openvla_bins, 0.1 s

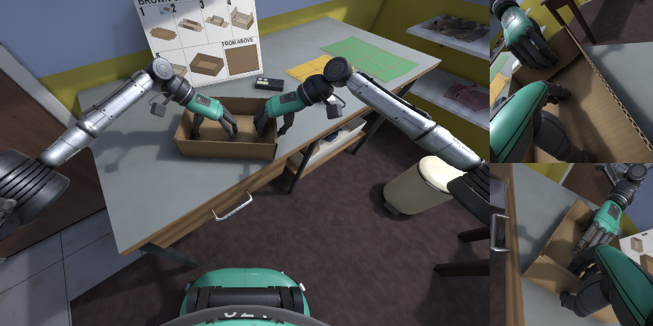R 78 -89 539, -12 55 82, -99 -11 -7, 32, tips 15 26 123, 21 73 125, 4 74 125, -13 72 121, -28 71 109. L -95 -91 573, 3 56 83, -100 -1 4, 96, tips 16 9 122, 21 -106 124, 4 -107 125, -13 -107 121, -28 -104 102. Base. Head 0 44. Camera 1217, 0 -56 -83

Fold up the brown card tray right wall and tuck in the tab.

129 128 129 127 130 127 74 128 128 128 128 128 128 128 127 128 128 128 128 128 128 128 128 128 128 128 128 128 255 128 128 128 128 128 128 128 128 128 128 128 128 128 128 128 128 128 128 128 128
